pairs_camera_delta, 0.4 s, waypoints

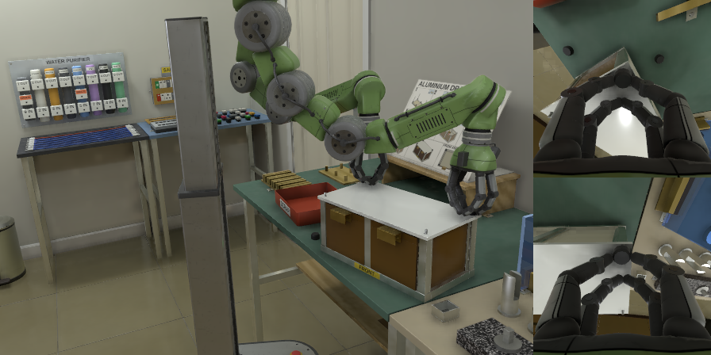R 459 70 1136, -3 97 24, 58 21 -78, 23, tips 18 -20 146, 18 20 147, -18 8 146, -18 -5 146. L 289 5 1386, 6 98 20, 100 -7 4, 18, tips 18 17 145, 18 -16 145, -18 -5 145, -18 4 145. Base. Camera 621, -6 -95 -30

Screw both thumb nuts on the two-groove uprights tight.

R: position x=+9 y=+1 z=-7 rotation rx=-2.1 ry=-35.4 rz=-11.3 grip=+14 thumb thumb_x=+0 thumb_y=-7 thumb_z=+0 index index_x=+0 index_y=+8 index_z=-1 middle middle_x=+0 middle_y=+15 middle_z=+0 ring ring_x=+0 ring_y=-16 ring_z=+0 | L: position x=+0 y=-1 z=+1 rotation rx=+0.1 ry=+1.1 rz=+0.3 grip=-15 thumb thumb_x=+0 thumb_y=-31 thumb_z=-18 index index_x=+0 index_y=+44 index_z=-31 middle middle_x=+0 middle_y=+42 middle_z=-35 ring ring_x=+0 ring_y=-41 ring_z=-36 | base forward=+0 left=+0 turn_left=+0.0
